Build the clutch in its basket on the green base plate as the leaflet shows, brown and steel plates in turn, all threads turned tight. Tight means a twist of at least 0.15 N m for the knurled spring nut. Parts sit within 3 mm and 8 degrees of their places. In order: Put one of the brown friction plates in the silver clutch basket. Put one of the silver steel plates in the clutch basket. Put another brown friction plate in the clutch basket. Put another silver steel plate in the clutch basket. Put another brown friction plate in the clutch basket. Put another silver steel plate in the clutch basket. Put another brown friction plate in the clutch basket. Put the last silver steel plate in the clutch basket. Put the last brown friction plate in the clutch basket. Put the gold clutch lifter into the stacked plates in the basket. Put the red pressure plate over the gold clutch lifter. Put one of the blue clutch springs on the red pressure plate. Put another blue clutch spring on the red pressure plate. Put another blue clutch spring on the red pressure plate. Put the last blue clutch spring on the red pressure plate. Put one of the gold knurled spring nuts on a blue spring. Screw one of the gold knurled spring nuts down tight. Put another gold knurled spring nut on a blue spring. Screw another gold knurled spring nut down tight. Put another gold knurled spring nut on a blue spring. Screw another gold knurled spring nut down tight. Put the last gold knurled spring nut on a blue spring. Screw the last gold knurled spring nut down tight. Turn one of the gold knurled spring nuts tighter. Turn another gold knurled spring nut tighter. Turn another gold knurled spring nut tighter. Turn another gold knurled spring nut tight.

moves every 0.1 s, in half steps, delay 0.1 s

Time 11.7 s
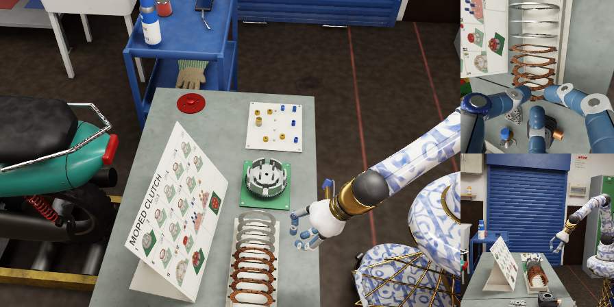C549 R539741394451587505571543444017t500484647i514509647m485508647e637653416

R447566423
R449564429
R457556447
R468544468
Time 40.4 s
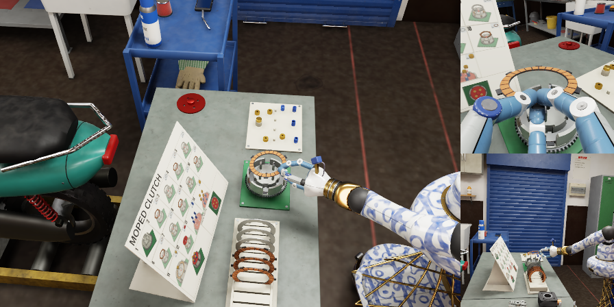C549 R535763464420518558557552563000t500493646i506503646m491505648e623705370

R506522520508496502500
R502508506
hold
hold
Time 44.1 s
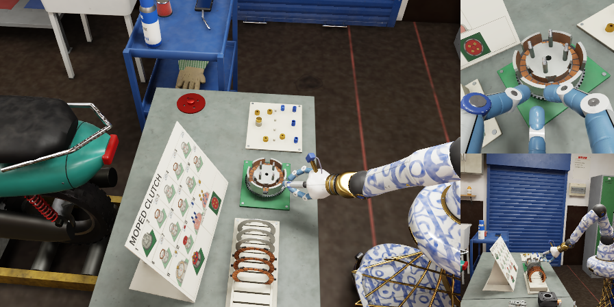C549 R541773457432559545574553542018t500483647i514508647m485508646e620671399

R483484464468518498500e520472522
R483484462468518498500
R483484462466518498500
R485484464466518498500
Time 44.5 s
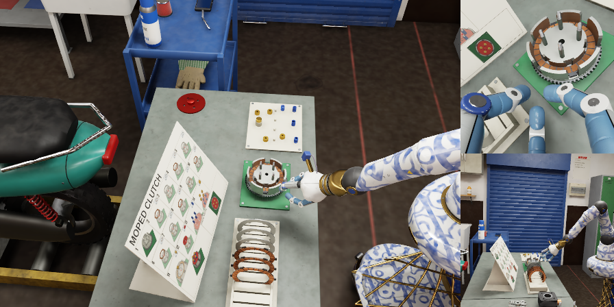C549 R537770449438569538578560518018t500483647i514508647m485508646e624666403

R486484466468518498500
R485484464468518498500
R483484464468518498500
R484484466468518498500
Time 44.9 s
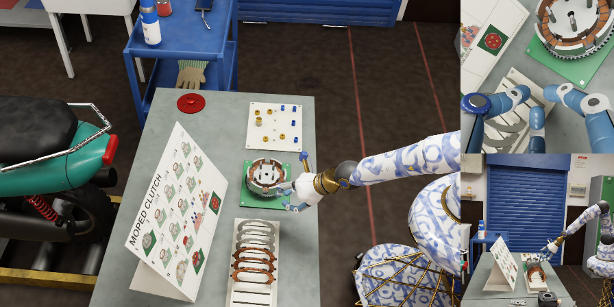C549 R534767441444578528579560493018t500483647i514508647m485508646e627665401

R486486466468518498500
R485486464468518498500
R486484466468518498500
R486484466466518498500
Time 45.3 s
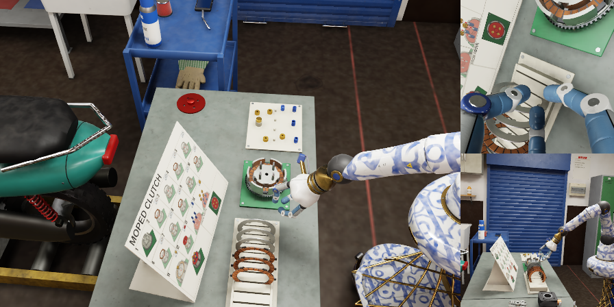C549 R531764433447584516578555469018t500483647i514508647m485508646e627666400

R486486466468516498500
R484490468470516498500
R484500474476512500500
R484510484482508500500
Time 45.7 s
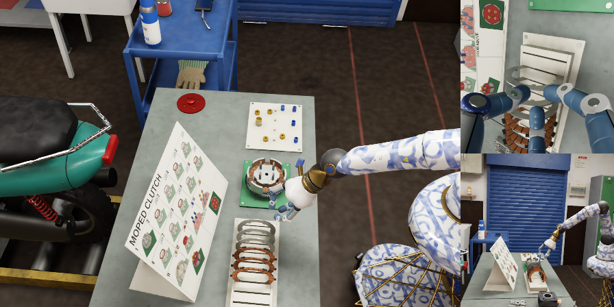C549 R529762427450586504574545450018t500483647i514508647m485508646e626665401

R490508492
R496502496496502500500
hold
R500500502500500500500
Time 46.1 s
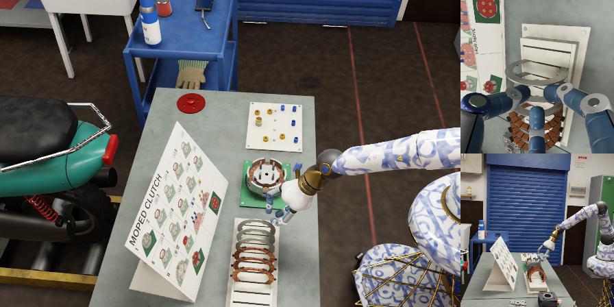C549 R527763424450586499571541443018t500483647i514508647m485508646e624666402

Re500496508
R500500500e500486530
Re501478548
Re499478554
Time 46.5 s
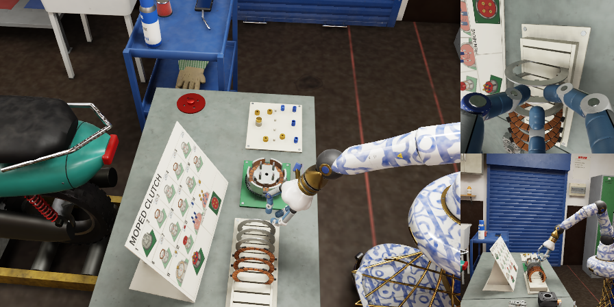C549 R527763424450586499572541443018t500483647i514508647m485508646e623665405

Re499480552
Re499484548
Re499488544
Re499490540
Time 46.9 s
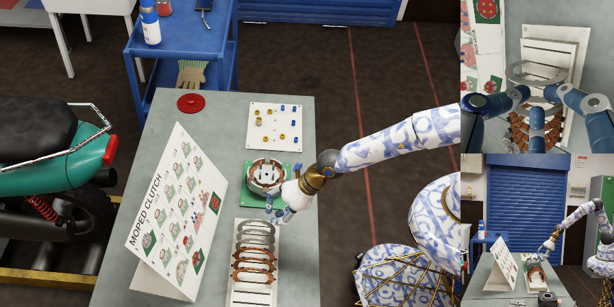C549 R526763424450586499571541443018t500483647i514508647m485508646e623661416

R500498500
hold
hold
R490520500
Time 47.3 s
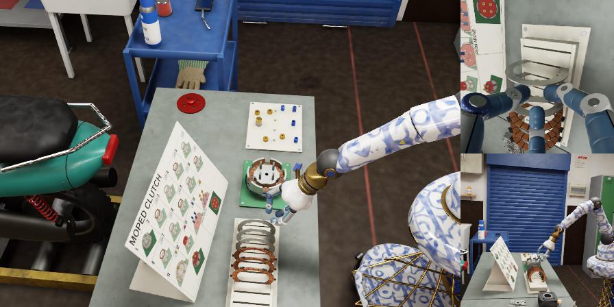C549 R527763424450586499571541443018t500483647i514508647m485508646e623660421

R478538500498502502500
R476542500e466526496
R482532500e474522492
R490516500e486514494
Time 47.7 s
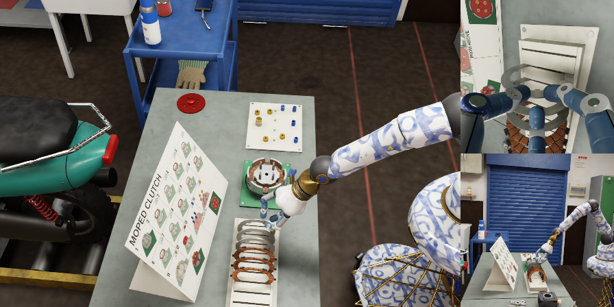C549 R523770424449586499571541442018t500483647i514508647m485508646e618664421

hold
hold
R502500500
Rt500503500i497499500m502499500
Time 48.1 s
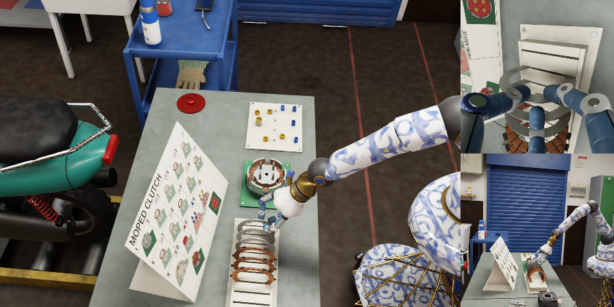C549 R522771424449586499571541442018t500483647i514508647m485508646e616665420

Rt500505500i495498500m504498500
Rt500505500i495497500
Rt500505500i495497500m504498500
Rt500505500i495497500m504498500
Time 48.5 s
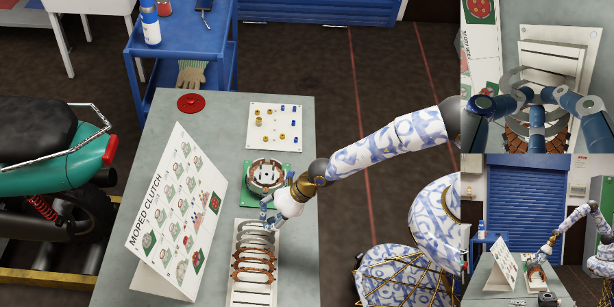C549 R522771424449586499571541442009t500488647i510506647m488507646e616665420

Rt500505500i495497500m504498500
Rt500506500i495497500m501500500
Rt500503498i495498497m504498497
Rt500506495i491495493m510494494
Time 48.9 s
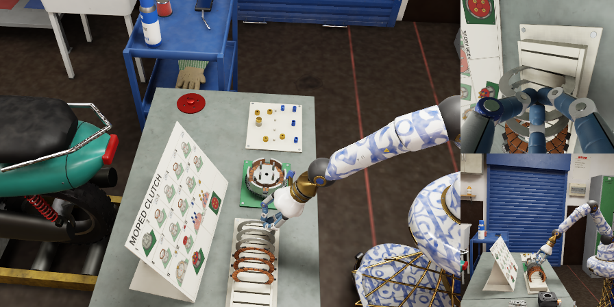C549 R522771424449586499571541442003t500492648i507504648m490506647e616665420

Rt500510493i486492489m514492491
R500494500
R500474500504502500500e514494474
R500450502508502500500e527492450
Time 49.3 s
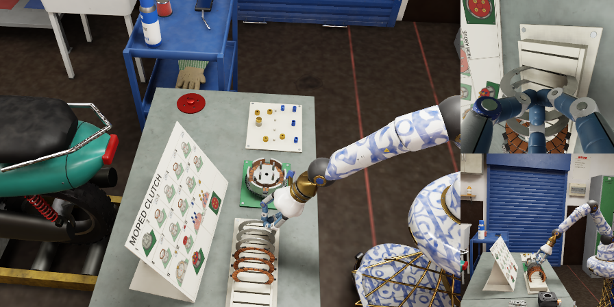C549 R522771424449586499571541442000t500493646i506503646m491505646e616665420

R502438508516500502500e535494435
R506440518524498502500e537500431
R508452526532494504500e535508431
R510466532536490503500e529514434
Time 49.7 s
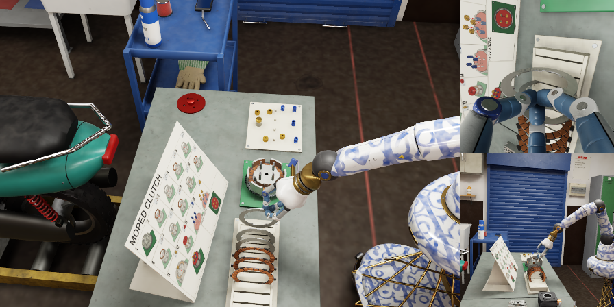C549 R523758427448585510571549449000t500493646i506503646m491505646e623664408

R513476536538488503500i487493492e525518436
R513480536538488505500e523522438
R512484534538488505500e519528440
R513486536538490503500e517528446
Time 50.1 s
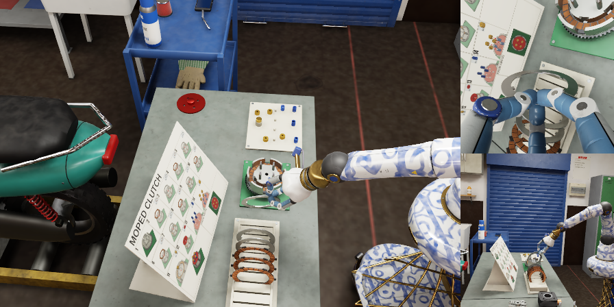C549 R525753435443578526572562470000t500493646i506503646m491505646e628667396

R513490536538490503500e513530450
R513494536536488505500e511528456
R514500534536488505500e509526464
R514504534538488505500
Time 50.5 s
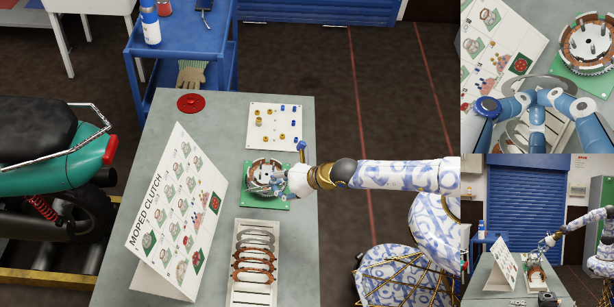C549 R527751442438567541571570494000t500493646i506503646m492505646e631672387

R513506536538488505500
R513510536536488503500
R515514536536490503500
R515518536536490505500
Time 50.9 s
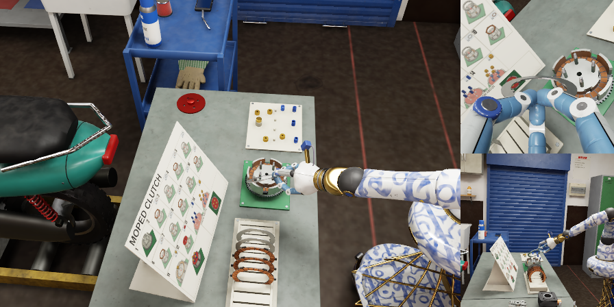C549 R530752450432553551569570519000t500493646i506503646m492505646e632676382

R512522534536488505500
R513524536536488505500
R515528536536488503500
R515532536536488503500
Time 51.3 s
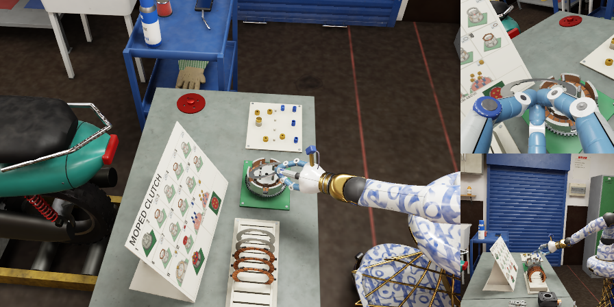C549 R532757458426535557563565543000t500493646i506503646m492505645e627684378

R513536538536488505500
R513540536534490506500
R510540528526492504500
R508534520518494502500
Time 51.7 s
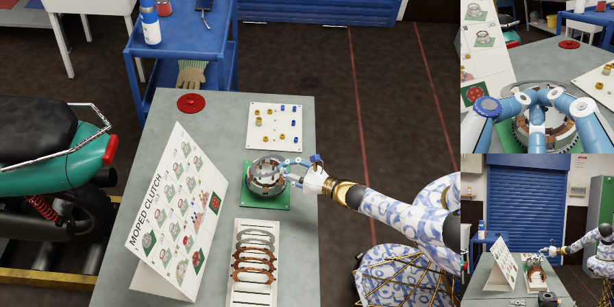C549 R534763464421520558558554561000t500493646i506503646m492505645e619702374

R504520510510496502500
hold
R500500500
hold
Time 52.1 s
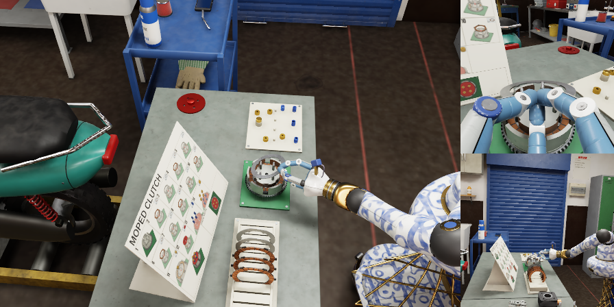C549 R535768467419514557555550567000t500493646i506503646m492505645e616711373

R500502500
R500508500504500506500
R498516502508500514500
R498522502508500518500
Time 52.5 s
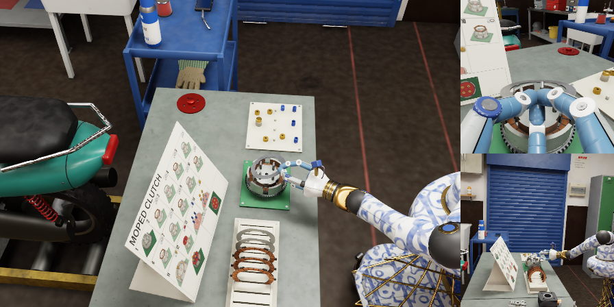C549 R535769467418511557554550568000t500493646i506503646m492505645e616713373

R500526502508500516500
R500532502506500510500
R500534502
R502532502500500502500
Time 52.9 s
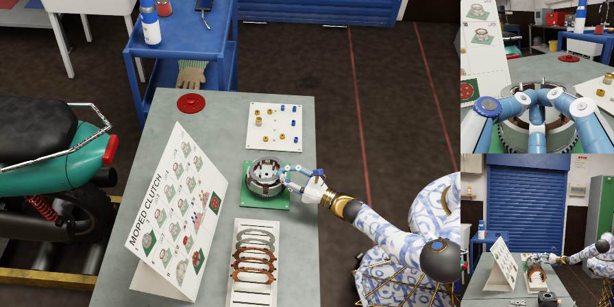C549 R535775467418500557549552570000t500493646i506503646m492505645e615727371

R502524500
R500514498
Rm512492493
hold
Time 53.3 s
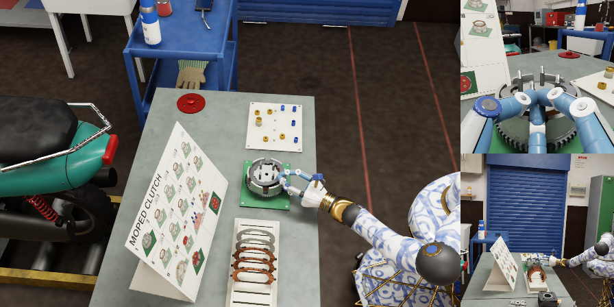C549 R535779467418500557549552570000t500493646i506503646m492505645e615732372

hold
R500500500494500492500t500505498i493496496m506496497
R500500500488500484500t500499500i499500500m501500500
R500500500484500480500i501500500m499500500
R500502498484498478500t500499499i501501499m499501499
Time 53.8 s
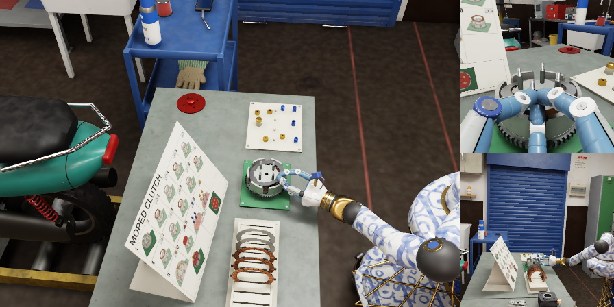C549 R535779467418507557551552568001t500492646i507503647m491506646e614727372

R502504498486498480500t500498499i502501499m498500499
R504502498488500482500t500497500i502501500m498500500
R506504496492500488500t500494500i506504500m493502500
R508504492494500494500t500494501m492503501
